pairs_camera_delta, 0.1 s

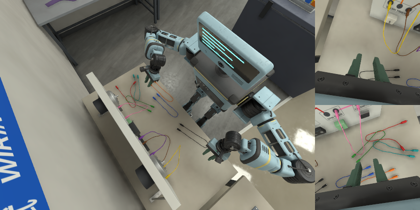R -69 -153 1011, -36 54 76, -53 -79 32, 30. L 287 292 826, -32 60 74, -66 -70 29, 30. Base. Camera 1133, -1 -37 -93

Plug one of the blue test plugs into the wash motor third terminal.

R: position x=+0 y=+0 z=+0 | L: position x=-11 y=-7 z=+2 rotation rx=+0.0 ry=+0.4 rz=+0.9 | base forward=+0 left=+0 turn_left=+0.0
